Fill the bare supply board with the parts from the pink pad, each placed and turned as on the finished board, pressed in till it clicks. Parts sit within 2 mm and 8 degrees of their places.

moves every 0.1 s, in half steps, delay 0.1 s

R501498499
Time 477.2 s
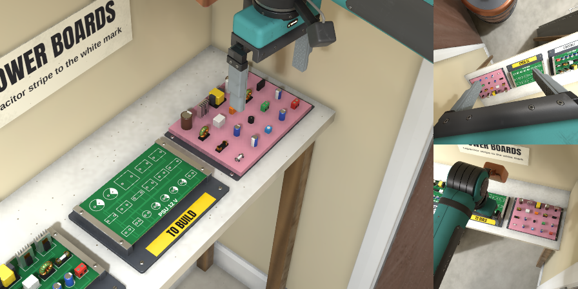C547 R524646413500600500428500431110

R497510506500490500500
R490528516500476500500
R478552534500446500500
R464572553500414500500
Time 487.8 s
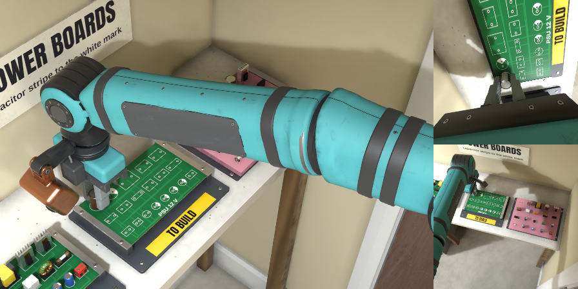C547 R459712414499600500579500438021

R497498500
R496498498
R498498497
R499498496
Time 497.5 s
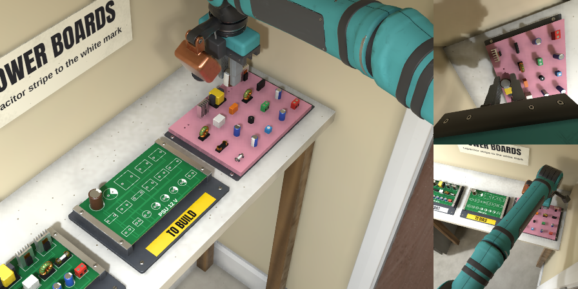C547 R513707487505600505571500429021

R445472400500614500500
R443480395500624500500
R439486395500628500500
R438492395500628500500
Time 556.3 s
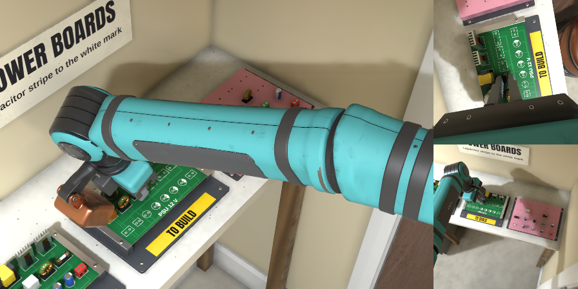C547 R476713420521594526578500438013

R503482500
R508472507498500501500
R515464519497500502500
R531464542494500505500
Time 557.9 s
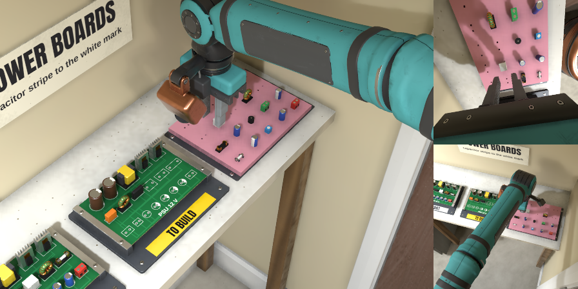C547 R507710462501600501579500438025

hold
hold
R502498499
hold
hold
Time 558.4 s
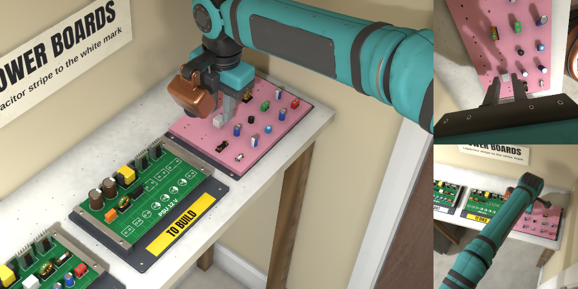C547 R509712466500600500579500438025

R500508497
R500518497
R500524497
R500522500
R500512500
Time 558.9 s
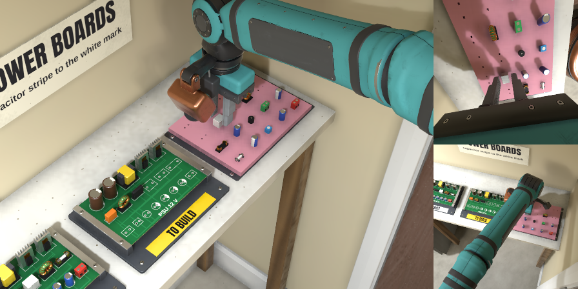C547 R509714466500600500579499438025

hold
hold
hold
R500498497500500500475
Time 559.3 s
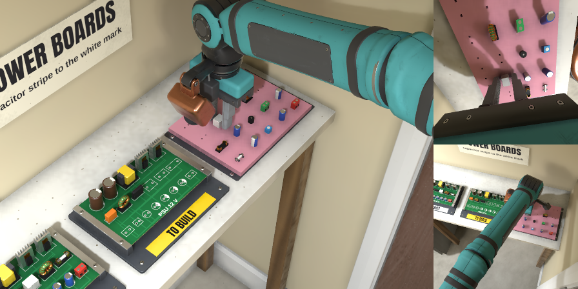C547 R509716466500600500579500438025

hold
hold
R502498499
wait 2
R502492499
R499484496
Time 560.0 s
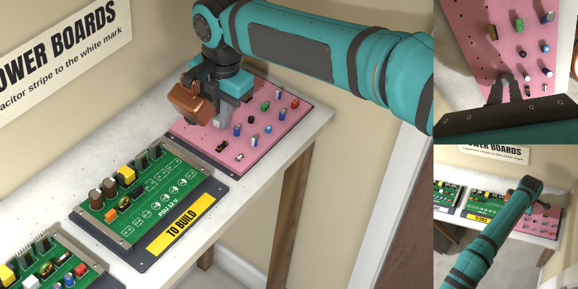C547 R509716466500600500579500438014

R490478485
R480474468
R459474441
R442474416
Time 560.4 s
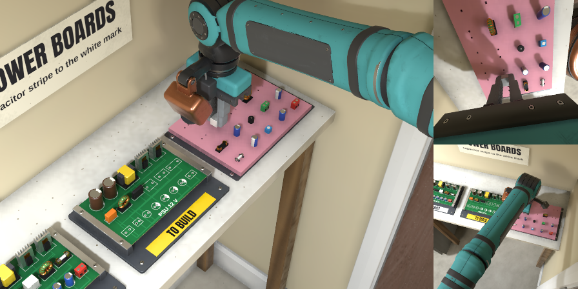C547 R507713463500600500579499438014

R430476402
R427480395
R427486395
R427490395
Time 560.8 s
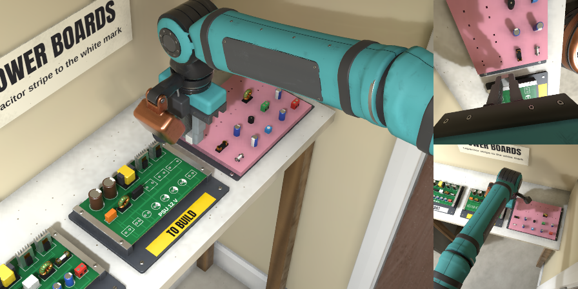C547 R495710447501600500578500438014

R431494399
R435500408
R450504427
R465506449
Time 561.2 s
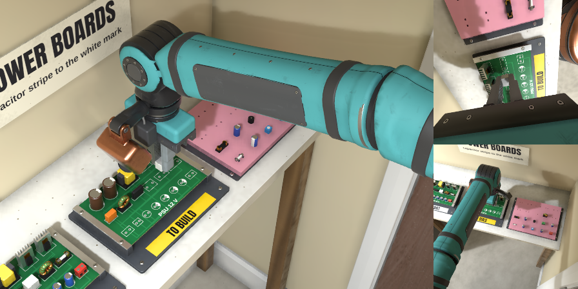C547 R484709431501600500579500438014

R482510471
R492512486
R499514496
R503514500
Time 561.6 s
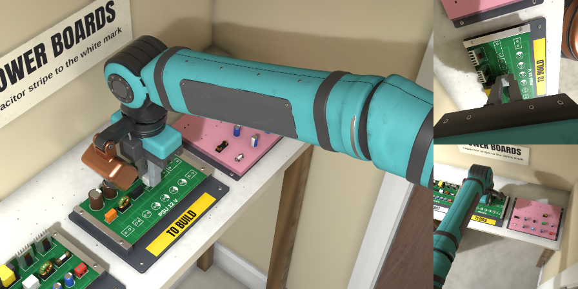C547 R480711425501600500579499438014

R503508500
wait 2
R502508499
R502516499
R502524499
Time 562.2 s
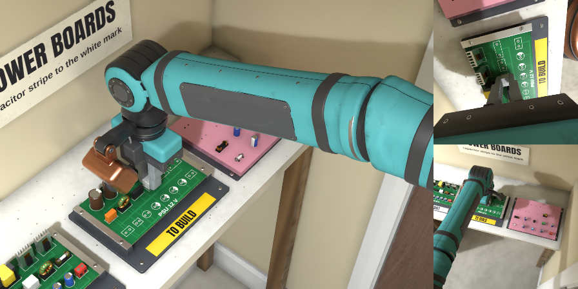C547 R480713425500600500579500438014

R502530499500500500500
R502530499
R502528499
R502514499
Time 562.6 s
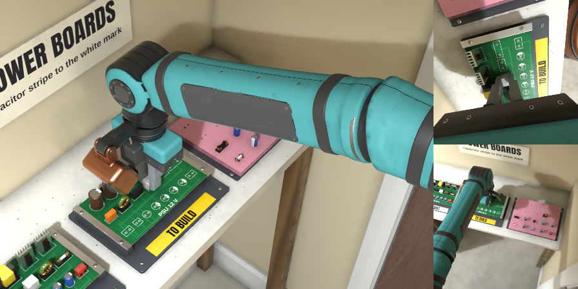C547 R480713425500600500579500438014

R502498499
R502496499
hold
hold
hold
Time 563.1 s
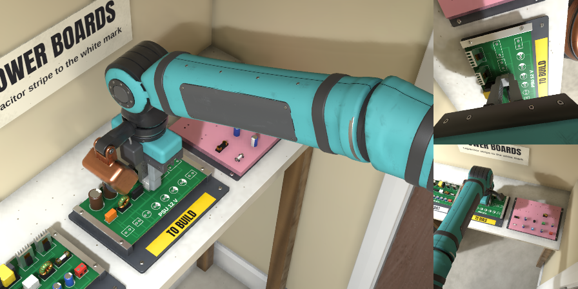C547 R480713425500600500579500438014

R502496499500500500510
R502496499500500500507
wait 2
R503492500
R503484500
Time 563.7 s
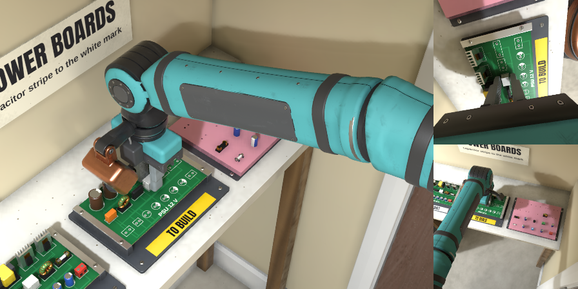C547 R480713425500600500579500438021

R508476507
R516472520
R533472542502500499500
R553478570
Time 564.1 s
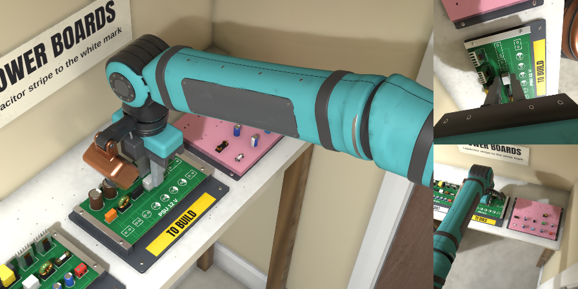C547 R481710426500600500579500438021

R568482589503500498500
R578488602503500498500
R579494603505500496500
R579498603
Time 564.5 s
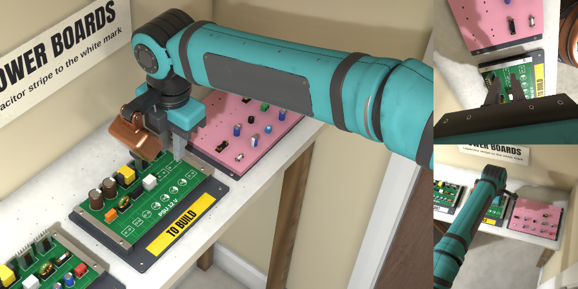C547 R490707440501600501579500438021

R578500602505500496497
R578500602
R578502602505500496500
R579502603
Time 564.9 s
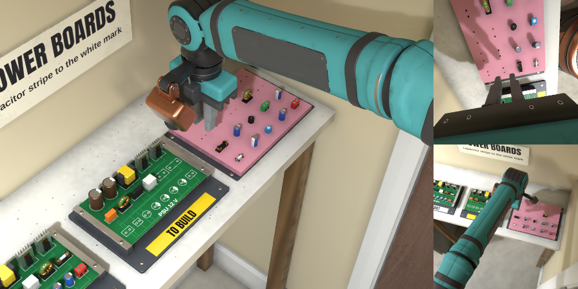C547 R504707457503600503579500438018

R576504600505500496500
R573504596
R562502579506500498500
R547504560
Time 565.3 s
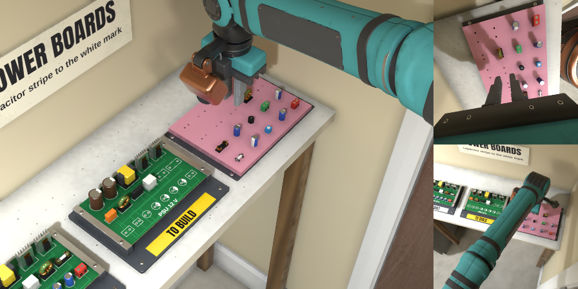C547 R516708475504600505579500438018

R528502536
hold
R505498503
R502496499
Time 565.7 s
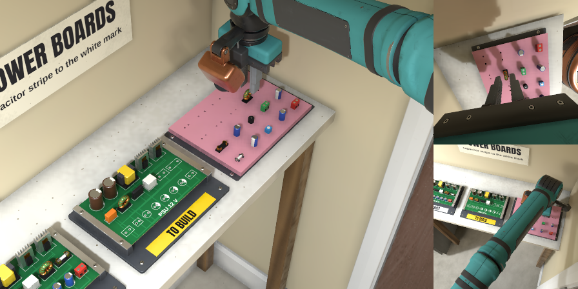C547 R523709483505600506579500438018

hold
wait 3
R499496496
hold
hold
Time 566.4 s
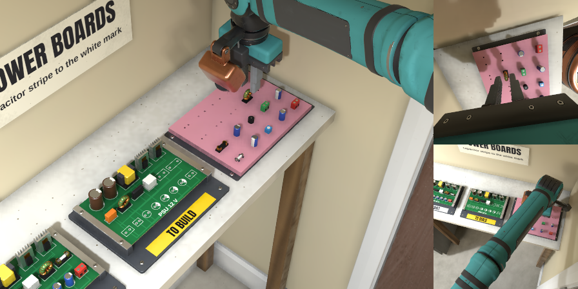C547 R523709483505600506579500438018

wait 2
R499506498
R500516497
R500526497
R502528499
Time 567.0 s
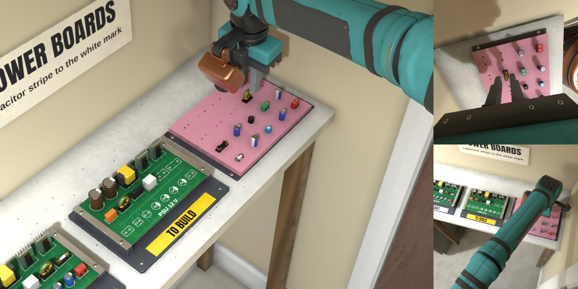C547 R523710483505600506579500438018

R502524499
R502518499
R500510497
hold
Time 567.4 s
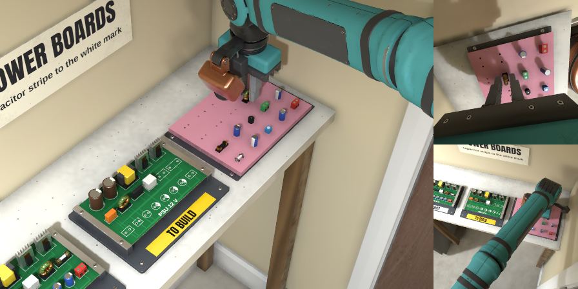C547 R523715483505600506579500438018

hold
hold
R499498498500500500482
hold
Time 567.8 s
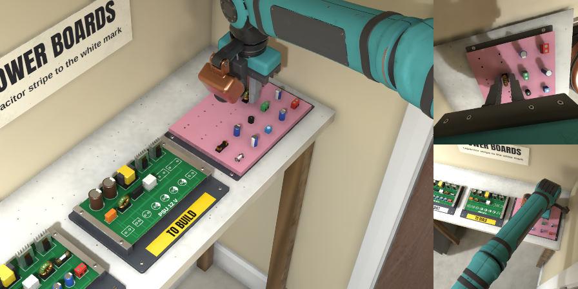C547 R523716483505600506579500438018

hold
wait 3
R502490499
R499484496
R490478485
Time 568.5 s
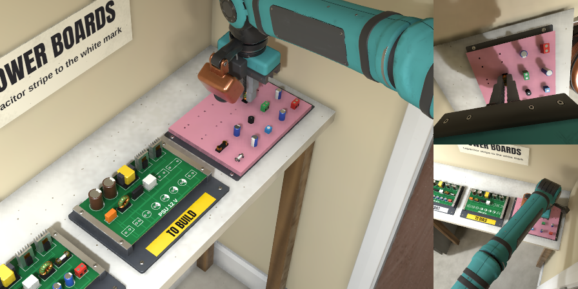C547 R522715483505600506579500438007

R478478466
R456478438
R438480411
R424482394
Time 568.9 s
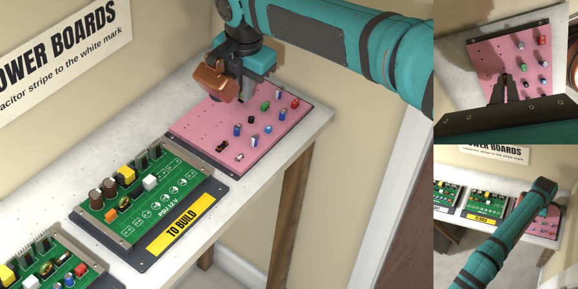C547 R519712479505600506579500438007

R421484389
R419486388
R421488389
R421490389
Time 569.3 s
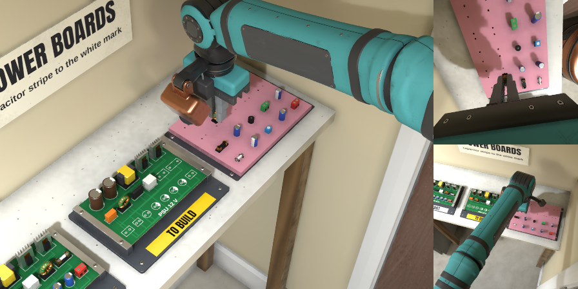C547 R506710461505600507579500438007

R422492388
R426494393
R430498402
R445500424
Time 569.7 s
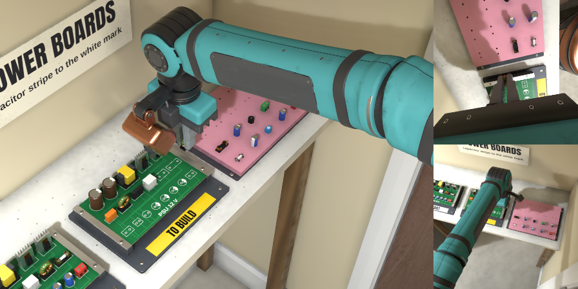C547 R493709442505600507579500438007

R462504446
R481508469
R492512486
R499514496
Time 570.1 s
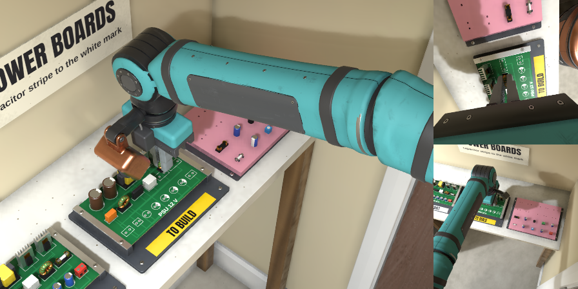C547 R485710432505600507579500438007

R502514499
hold
hold
hold
